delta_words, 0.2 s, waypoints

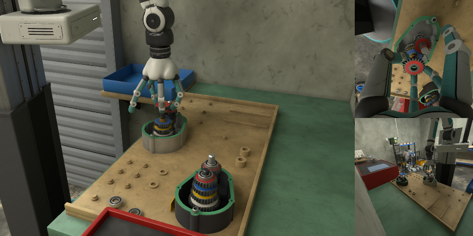R -46 383 895, 2 100 -1, 60 -2 -80, 47, tips 0 -31 146, 89 -29 145, 19 25 147, -18 26 146, -90 -29 145. Base. Camera 527, 0 43 90, 100 0 0

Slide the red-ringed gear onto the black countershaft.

R right 1 down 7 near 1 close 15t500508497i500500500m494494497r504495498l500500500 B500500500
